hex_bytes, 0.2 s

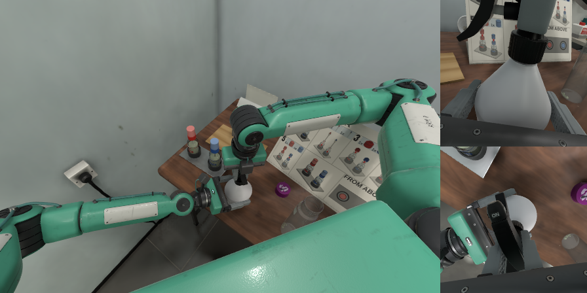R 62 489 301, 0 100 0, 99 0 14, 22. L 72 591 305, 92 21 32, 33 0 -95, 91. Base. Head -18 49. Camera 669, 0 76 65, 100 0 0

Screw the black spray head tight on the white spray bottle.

800800800800800800FEE80080080080080080034D800800800800800
